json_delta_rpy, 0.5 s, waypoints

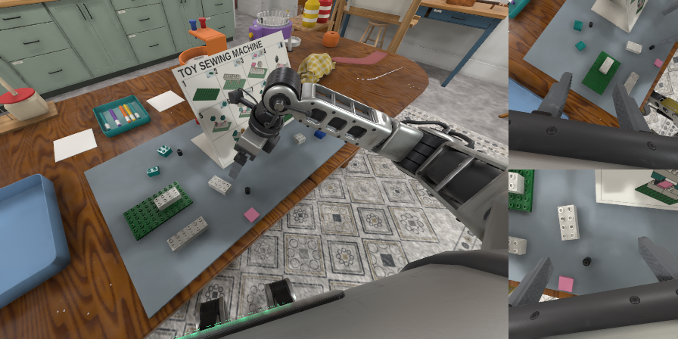R 432 -72 121, 18 31 -93, 77 -63 -6, 110. L 368 293 354, 44 -37 -82, -65 -76 0, 54. Base. Head -14 52. Camera 113 -18 485, 60 -15 -79, -24 -97 0

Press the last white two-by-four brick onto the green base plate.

{"right": {"position": {"x": -1.0, "y": 76.9, "z": -2.5}, "rotation": {"roll": 2.7, "pitch": -6.3, "yaw": -7.0}}, "left": {"position": {"x": 0.1, "y": -0.2, "z": 0.0}}, "base": {"forward": 0.1, "left": 0.1, "turn_left": 0.0}}
